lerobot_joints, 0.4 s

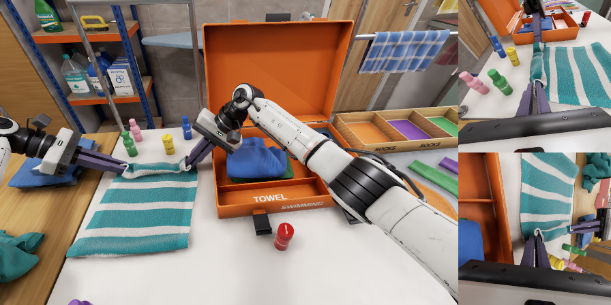R joints 66 2 -50 46 -100 77 -139, 598 71 829, -1 63 -78, 18 76 62, 4. L joints 53 26 -3 42 71 -101 91, 602 267 827, 12 -78 -61, -99 -15 -1, 10. Torso joints 292. Base. Head -5 42. Camera 153 -7 1267, 74 -7 -67, -9 -100 0
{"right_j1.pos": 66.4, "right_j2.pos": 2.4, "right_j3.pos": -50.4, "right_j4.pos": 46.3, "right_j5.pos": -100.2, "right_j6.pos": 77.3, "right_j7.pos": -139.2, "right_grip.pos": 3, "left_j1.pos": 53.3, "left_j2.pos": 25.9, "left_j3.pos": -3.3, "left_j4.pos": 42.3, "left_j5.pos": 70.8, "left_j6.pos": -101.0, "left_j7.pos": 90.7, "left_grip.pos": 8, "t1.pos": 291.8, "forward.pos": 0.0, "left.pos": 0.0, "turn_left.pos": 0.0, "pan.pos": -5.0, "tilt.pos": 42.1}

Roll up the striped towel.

{"right_j1.pos": 66.4, "right_j2.pos": 2.3, "right_j3.pos": -50.5, "right_j4.pos": 46.2, "right_j5.pos": -100.2, "right_j6.pos": 77.4, "right_j7.pos": -139.1, "right_grip.pos": 0, "left_j1.pos": 53.3, "left_j2.pos": 25.9, "left_j3.pos": -3.3, "left_j4.pos": 42.3, "left_j5.pos": 70.8, "left_j6.pos": -101.0, "left_j7.pos": 90.7, "left_grip.pos": 5, "t1.pos": 291.8, "forward.pos": 0.0, "left.pos": 0.0, "turn_left.pos": 0.0, "pan.pos": -5.0, "tilt.pos": 42.0}
